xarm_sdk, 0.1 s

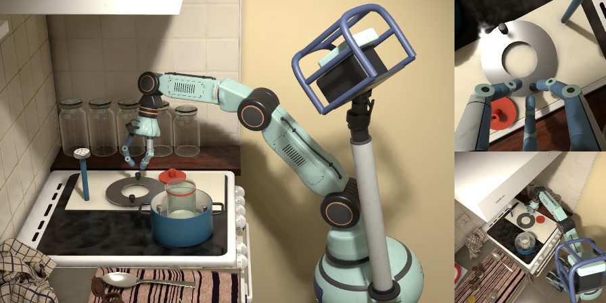R 594 -144 972, 18 32 -93, 56 -81 -17, 27, tips 0 -24 145, 18 10 145, -18 10 145. Base. Camera 330 1654 1898, 0 -90 -44, -100 0 0
arm.set_servo_cartesian([593.9, -143.6, 972.5, -169.5, -19.3, 31.1])
arm.set_gripper_position(163)
arm.move_thumb(0.0, -23.9, 145.5)
arm.move_index(17.8, 10.0, 145.0)
arm.move_middle(-17.7, 10.2, 145.1)
base.move(0.0, 0.0, 0.0)

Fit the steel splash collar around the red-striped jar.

arm.set_servo_cartesian([598.0, -150.8, 967.6, -168.9, -19.2, 31.0])
arm.set_gripper_position(199)
arm.move_thumb(0.0, -25.1, 146.3)
arm.move_index(21.5, 12.3, 146.3)
arm.move_middle(-21.6, 12.4, 146.4)
base.move(-0.2, 0.0, 0.0)
